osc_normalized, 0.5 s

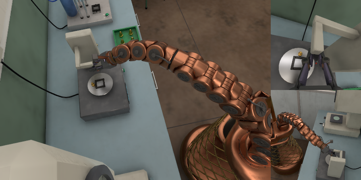R 410 -791 1068, 62 -56 -55, -42 -83 38, 13. Camera 531 -252 1806, -24 -37 -90, -75 65 -7

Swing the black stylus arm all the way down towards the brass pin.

[0.040, 0.077, -0.018, 0.424, -0.242, 0.003, 0.76]
